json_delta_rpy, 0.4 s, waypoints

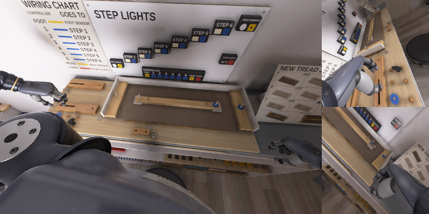R 397 -313 993, 0 0 -100, 84 55 0, 8, tips 15 30 125, 15 63 126, 6 43 74, -10 40 66, -21 39 59. L 194 635 999, 1 -1 -100, -66 75 -1, 42, tips 14 -18 124, 24 -75 125, 6 -75 125, -10 -40 66, -22 -40 59. Base. Head 26 56. Camera 114 31 1469, 50 25 -83, 44 -90 0

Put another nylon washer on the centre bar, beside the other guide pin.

{"right": {"position": {"x": 0.1, "y": -0.2, "z": -0.1}, "rotation": {"roll": -0.2, "pitch": 0.1, "yaw": 0.5}, "grip": 0.09, "thumb": {"thumb_x": 0.0, "thumb_y": 0.1, "thumb_z": 0.0}, "index": {"index_x": -0.5, "index_y": -0.4, "index_z": 0.4}, "middle": {"middle_x": -0.1, "middle_y": 0.1, "middle_z": -0.1}, "ring": {"ring_x": 0.0, "ring_y": 0.0, "ring_z": -0.5}, "little": {"little_x": -0.2, "little_y": 0.5, "little_z": -0.5}}, "left": {"position": {"x": -33.9, "y": 49.5, "z": -48.6}, "rotation": {"roll": 0.3, "pitch": 0.6, "yaw": -1.4}, "grip": 0.43, "thumb": {"thumb_x": 0.1, "thumb_y": 0.1, "thumb_z": 0.0}, "index": {"index_x": 0.0, "index_y": -0.8, "index_z": 0.1}, "middle": {"middle_x": 0.0, "middle_y": 0.8, "middle_z": -0.1}, "ring": {"ring_x": 0.0, "ring_y": 0.1, "ring_z": 0.0}, "little": {"little_x": -0.1, "little_y": -0.1, "little_z": -0.5}}, "head": {"pan": -0.2, "tilt": 0.0}}
